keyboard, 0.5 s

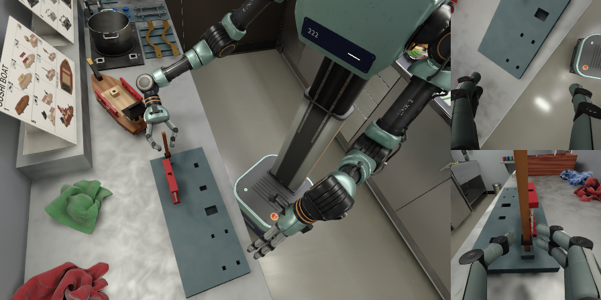R -154 812 557, 34 37 -86, -93 0 -36, 29, tips 0 -23 146, 12 23 146, -12 23 147. L 174 716 223, -33 94 -2, 61 23 75, 126, tips 0 75 145, 12 -74 147, -12 -74 147. Base. Camera 926, 6 83 56, 100 -8 0

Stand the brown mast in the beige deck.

R> d5 f6 s13 x19 thumb 0 8 0 index 0 -6 0 middle 0 -7 0
